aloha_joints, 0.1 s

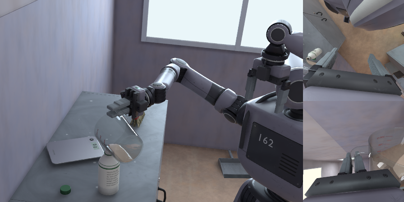R joints -37 112 47 112 23 -30 -6, 585 -343 358, 99 12 -3, -3 -4 -100, 14. L joints 161 -2 -110 61 -18 110 -117, 279 -9 453, 0 0 -100, 0 100 0, 94. Torso joints 366. Camera 1205 535 894, -60 -68 -42, -77 64 8
[2.811, -0.032, -1.917, 1.059, -0.319, 1.920, -2.046, 1.00, -0.647, 1.947, 0.815, 1.951, 0.402, -0.520, -0.113, 0.15, 0.366]

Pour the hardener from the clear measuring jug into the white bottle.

[2.812, -0.031, -1.916, 1.060, -0.319, 1.920, -2.046, 1.00, -0.649, 1.926, 0.821, 1.947, 0.401, -0.505, -0.095, 0.00, 0.366]
